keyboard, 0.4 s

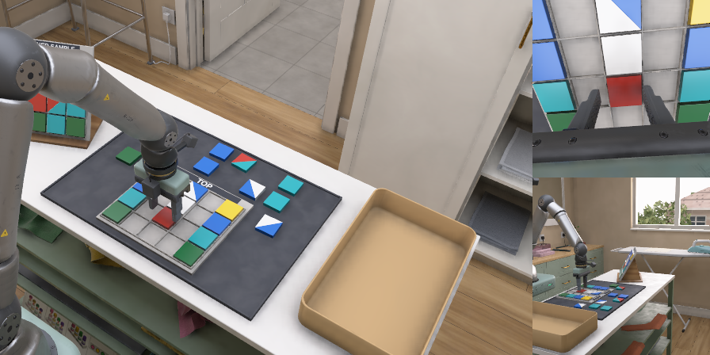R -161 914 813, 0 100 0, 85 0 -53, 54. Base. Camera 1818, 5 70 71, 100 -7 0

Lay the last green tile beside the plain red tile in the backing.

> a31 r14 w53
